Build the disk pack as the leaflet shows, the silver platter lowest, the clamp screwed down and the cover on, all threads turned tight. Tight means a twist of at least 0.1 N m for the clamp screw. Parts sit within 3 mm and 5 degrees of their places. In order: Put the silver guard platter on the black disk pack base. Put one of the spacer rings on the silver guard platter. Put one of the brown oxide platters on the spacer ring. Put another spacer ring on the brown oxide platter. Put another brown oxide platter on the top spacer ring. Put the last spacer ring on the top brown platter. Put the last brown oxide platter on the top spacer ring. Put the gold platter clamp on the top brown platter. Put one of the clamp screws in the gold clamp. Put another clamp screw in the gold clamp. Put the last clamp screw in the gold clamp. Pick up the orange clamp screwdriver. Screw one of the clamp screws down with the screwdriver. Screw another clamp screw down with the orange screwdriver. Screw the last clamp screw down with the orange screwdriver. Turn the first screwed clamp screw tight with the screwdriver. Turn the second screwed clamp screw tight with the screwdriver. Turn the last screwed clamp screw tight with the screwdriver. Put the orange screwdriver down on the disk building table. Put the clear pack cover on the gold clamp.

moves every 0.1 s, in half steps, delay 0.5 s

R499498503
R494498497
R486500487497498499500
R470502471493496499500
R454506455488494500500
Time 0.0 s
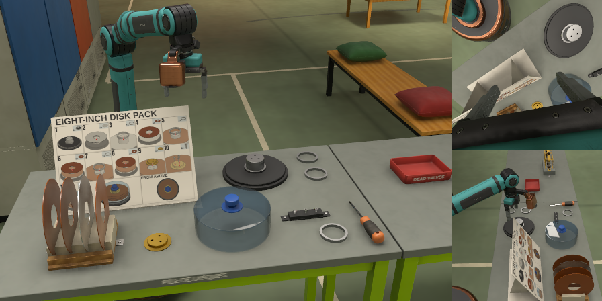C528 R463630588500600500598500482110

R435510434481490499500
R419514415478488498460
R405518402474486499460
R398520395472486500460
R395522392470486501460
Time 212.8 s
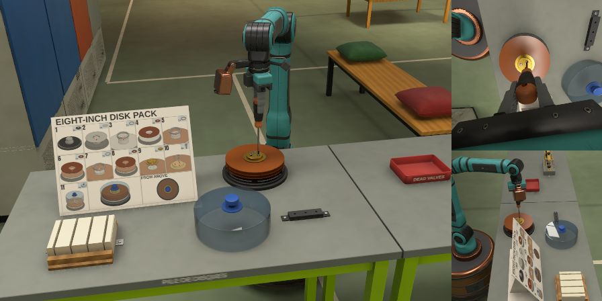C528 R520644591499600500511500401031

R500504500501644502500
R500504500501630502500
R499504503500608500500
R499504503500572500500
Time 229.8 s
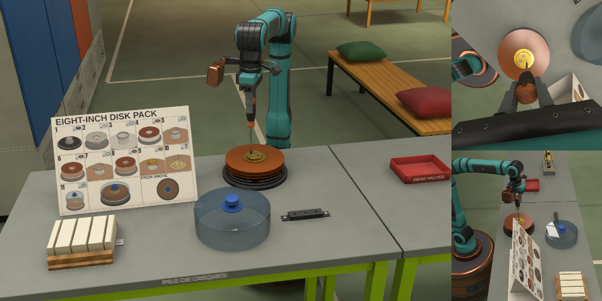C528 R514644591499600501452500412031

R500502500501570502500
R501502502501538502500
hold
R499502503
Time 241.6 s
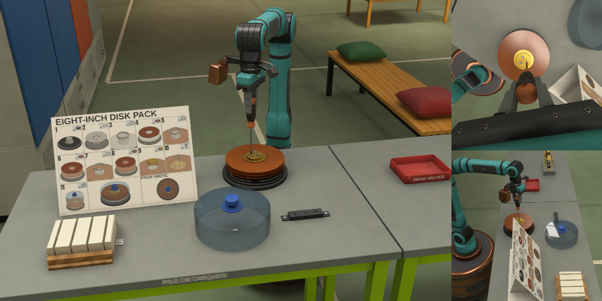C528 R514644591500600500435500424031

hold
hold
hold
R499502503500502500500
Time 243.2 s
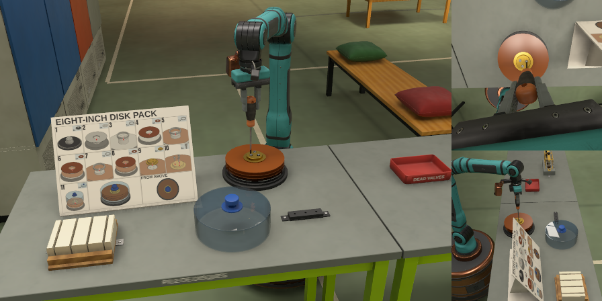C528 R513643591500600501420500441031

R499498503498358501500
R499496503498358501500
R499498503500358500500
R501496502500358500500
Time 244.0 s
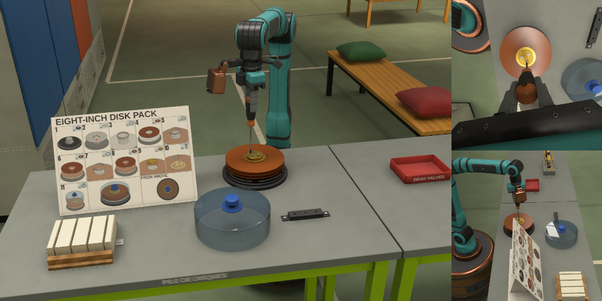C528 R513643591498600500554501416031

R499514503500420500500
R501510502500482500500
R501506502499544498500
R501502502500594500500
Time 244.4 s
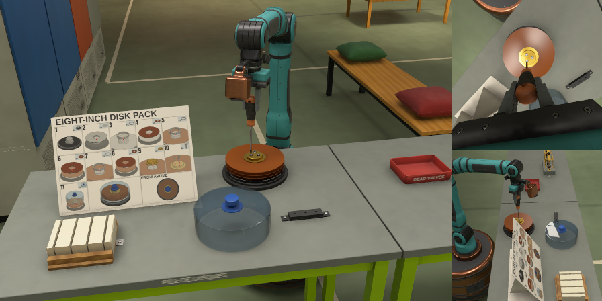C528 R513643591499600499598501480031

R501502502500624500500
R503502501500638500500
R501504502500644500500
R501504502500644500500
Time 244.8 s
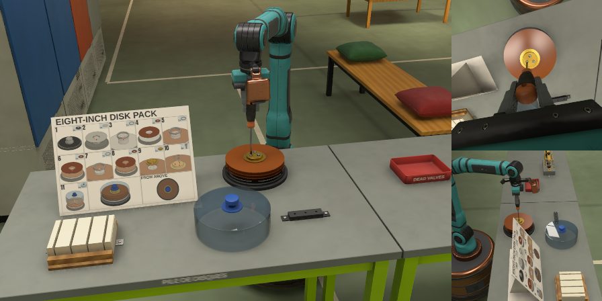C528 R513645591499600499600501505031

R501504502500646500500
R503504501500646500500
R503504501501646502500
R502504499501636502500
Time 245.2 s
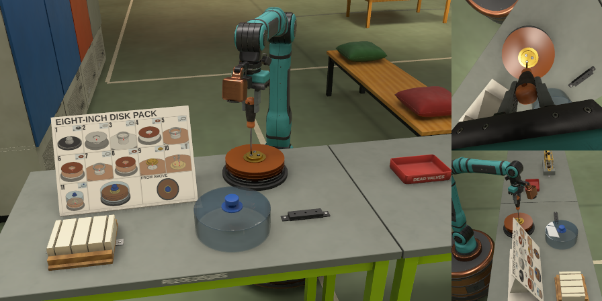C528 R513645591499600500579500439031

R500504500500620500500
R498504501500590500500
R499504503498556501500
hold
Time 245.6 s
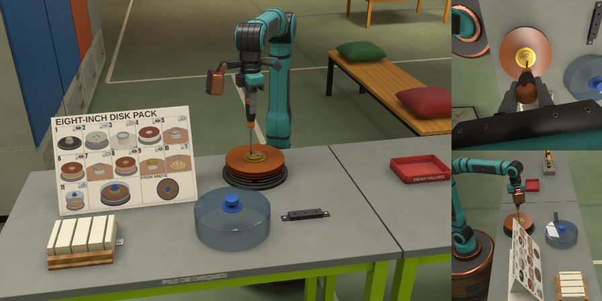C528 R513645591499600500501500400031

hold
hold
hold
R500496500500482500500
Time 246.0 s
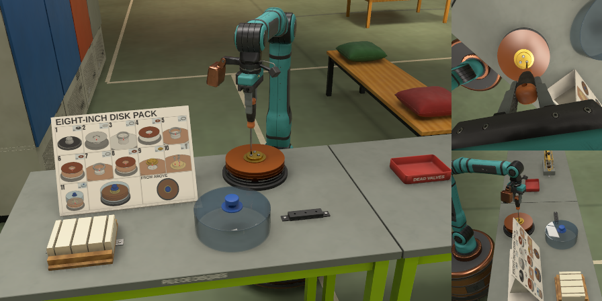C528 R513645591500600501457500410031

R501490502500456500500
R502488503500416500500
R505486509500384500500
R509490516500364500500
R511494519500354500500
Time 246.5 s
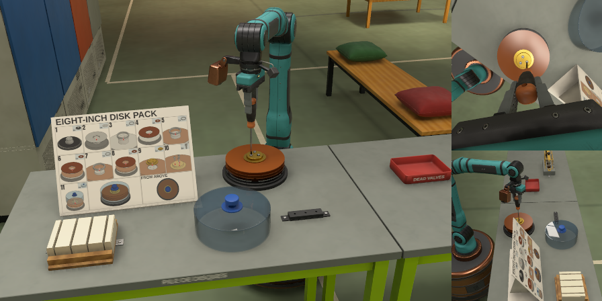C528 R514645591499600500454500411031

R513496523500352500500
R511496524498352501500
R511498519500354500500
R509498516500356500500
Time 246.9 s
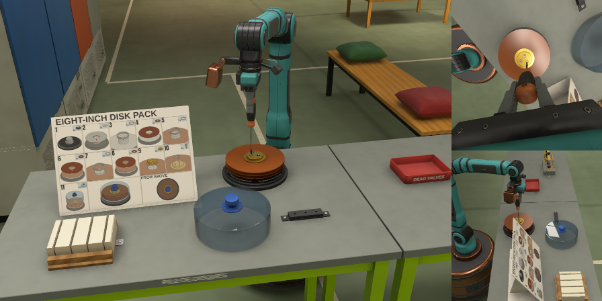C528 R514643591499600501499501400031

R507498512500356500500
R502496508499356498500
R501500506499364498500
R499508503500382500500
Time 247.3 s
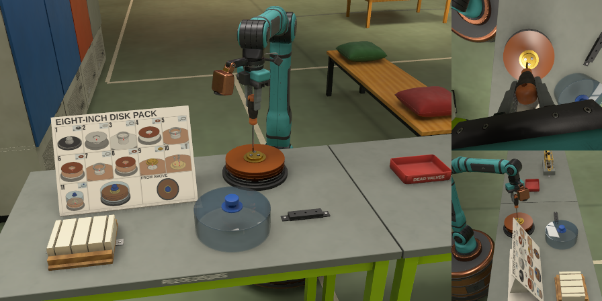C528 R516643595499600500580501440031

R501514502500410500500
R501512502500452500500
R501506502500488500500
R500502500502512499500
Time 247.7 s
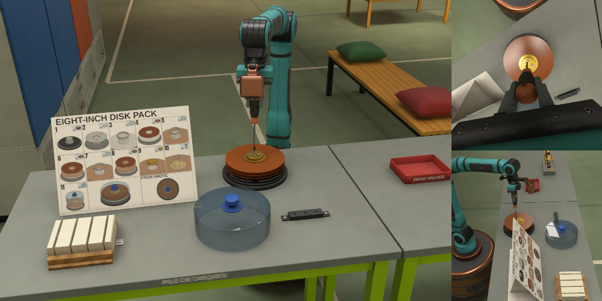C528 R517643596499600499599501516031

R500502500502522499500
R501502502502524499500
R499502503500526500500
R500502504500530500500
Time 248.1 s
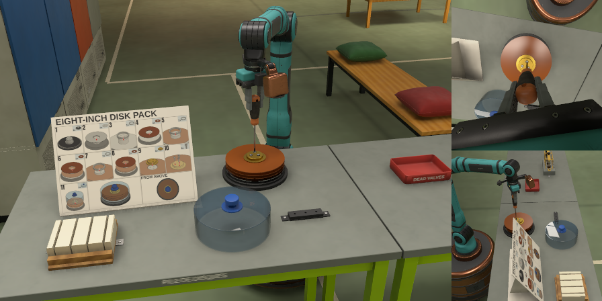C528 R517645596499600498586501552031

R501502502500540500500
R501504502500552500500
R501504502500570500500
R501504502500594500500
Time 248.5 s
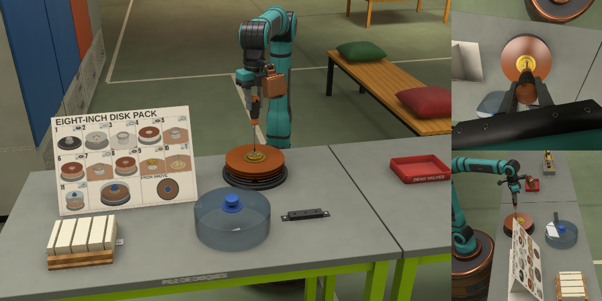C528 R517645596500600499590501543031

R501504502500614500500
R501504502500628500500
R501504502500632500500
R501504502500634500500
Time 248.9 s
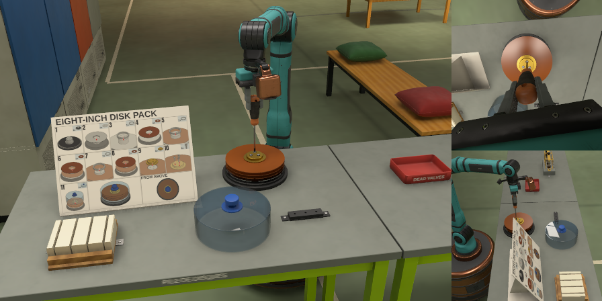C528 R517645596499600499599501516031

R501504502500626500500
R501504502500610500500
R501504502500584500500
R501504502500552500500
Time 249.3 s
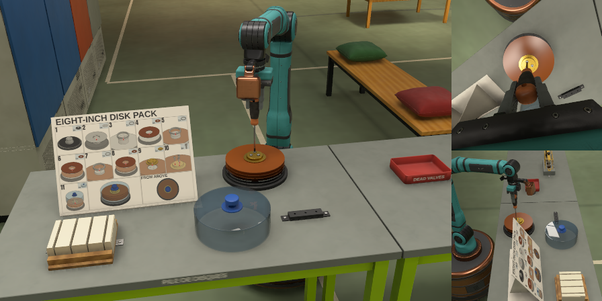C528 R517645596499600499588501453031

hold
hold
hold
hold
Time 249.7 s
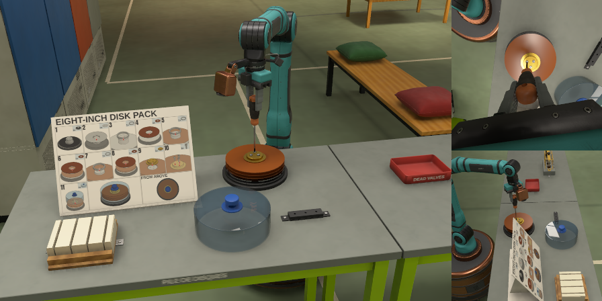C528 R517645596499600500548500412031

R501504502500530500500
R501504502500552500500
R501504502500554500500
hold
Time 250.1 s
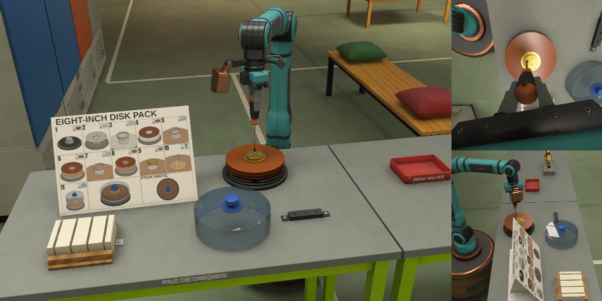C528 R517645596499600500534500406031

hold
hold
hold
R501504502500530500500
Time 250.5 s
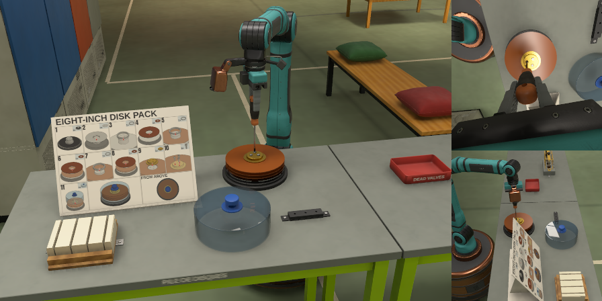C528 R517645596499600500516500401031

R501504502500552500500
R501504502500554500500
hold
hold
hold
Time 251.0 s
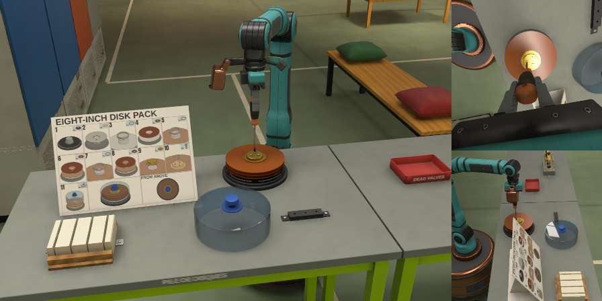C528 R517645596499600500510500401031

hold
R501504502500530500500
R501504502500552500500
R500504500500554500500
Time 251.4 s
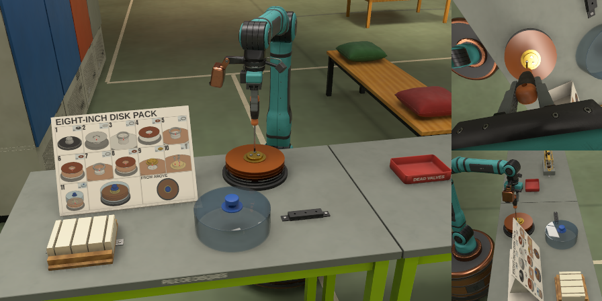C528 R517645596499600501487500401031

hold
hold
hold
hold
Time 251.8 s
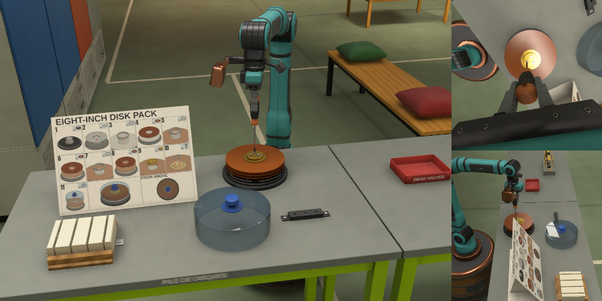C528 R517645596499600501480500402031

R499496503500488500500
R501490502500464500500
R503488501500424500500
R505486497500390500500
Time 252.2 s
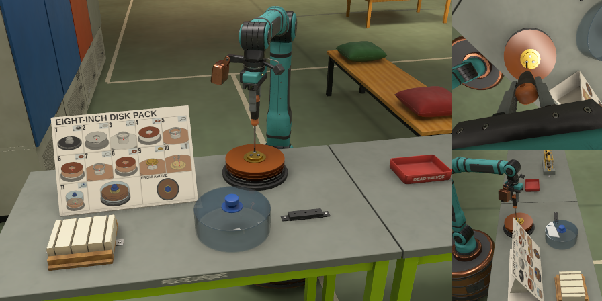C528 R517645596500600501465501406032

R508490491499368498500
R510494485499360498500
R512496481497358499500
R512498481498358501500
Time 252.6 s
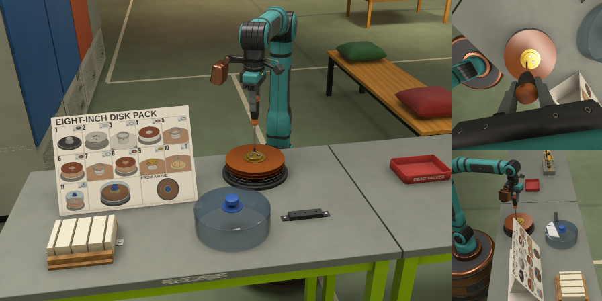C528 R517644596500600501475501403032

R511498482498358501500
R508500486500360500500
R505506493500376500500
R502512499500402500500
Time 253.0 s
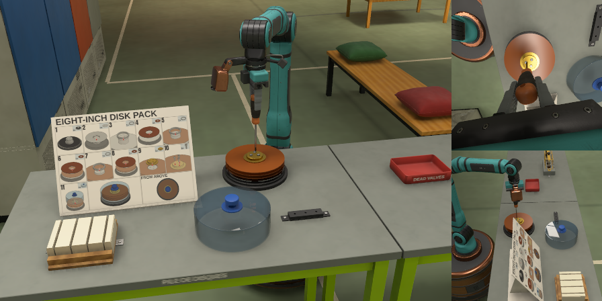C528 R518643594500600501545501411032

R501512502
R499506503499480498500
R499504503500508500500
R501502502502520499500
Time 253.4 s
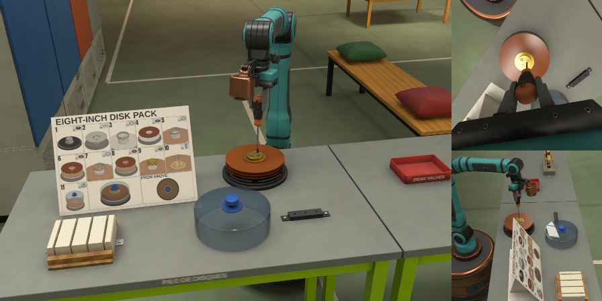C528 R519643591499600500595501470032

R501502502500524500500
R501502502500526500500
R501504502500530500500
R501504502500536500500
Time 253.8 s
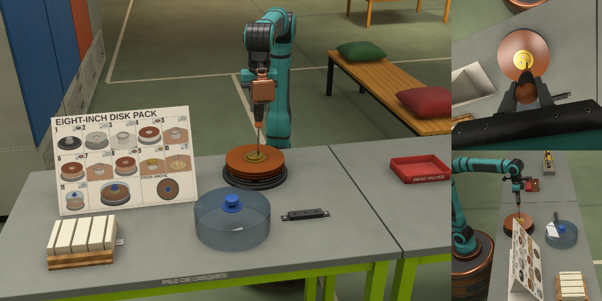C528 R519645591499600499600501501032

R501504502500548500500
R501504502500564500500
R501504502499588498500
R501504502499610498500
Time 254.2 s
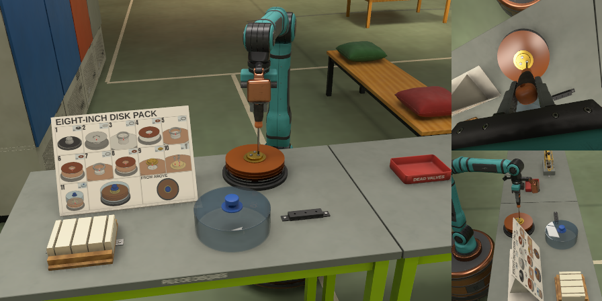C528 R520645591499600499599501490032

R501504502499624498500
R501504502500628500500
R501504502500616500500
R501504502502594499500
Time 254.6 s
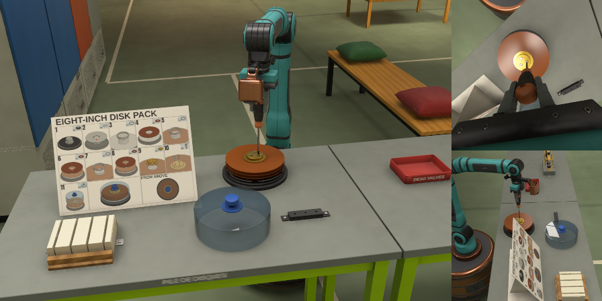C528 R520645591499600500593501463032

R501504502500560500500
R501504502500532500500
hold
hold
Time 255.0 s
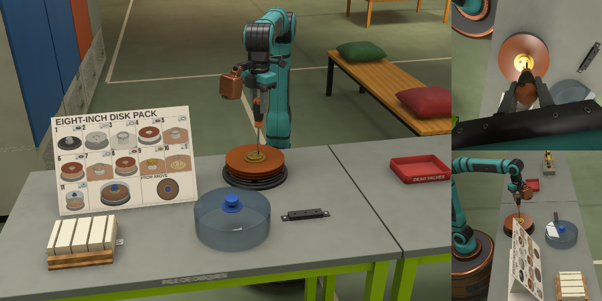C528 R519645591499600500550500413032

hold
hold
R501504502499528498500
R501504502499552498500
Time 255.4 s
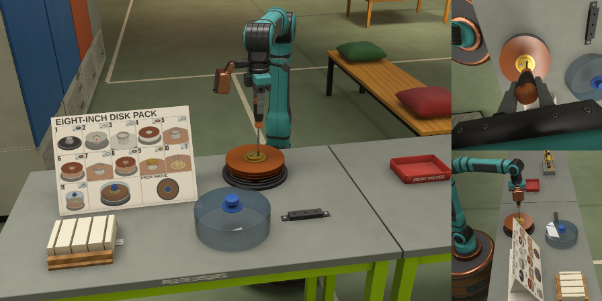C528 R520645591499600500519500402032

R501504502499552498500
hold
R500502500502514499500
hold
hold
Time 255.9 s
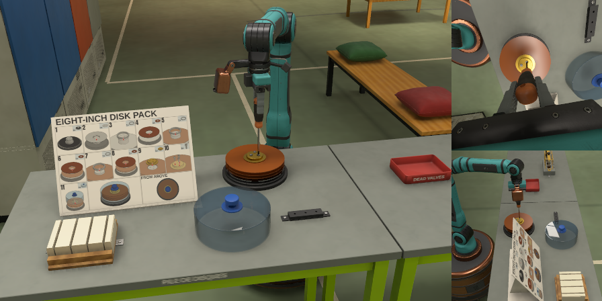C528 R520645591499600500512500401032

hold
R502504503500528500500
R502504503500552500500
R501504502500552500500
